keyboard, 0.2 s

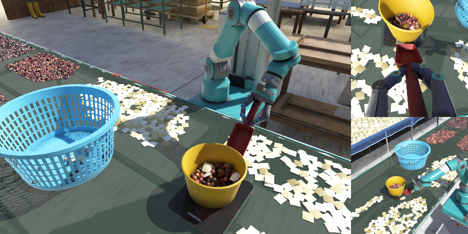R 223 458 667, -46 80 -39, -78 -16 60, 11, tips 0 -13 121, 10 9 122, -10 16 122. Camera 608, -1 55 83, 100 2 0

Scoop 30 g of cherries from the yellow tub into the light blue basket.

> a18 r44 w1 i3 q4 l2 x11 thumb 0 5 -4 index 0 -5 -3 middle 0 -4 -3
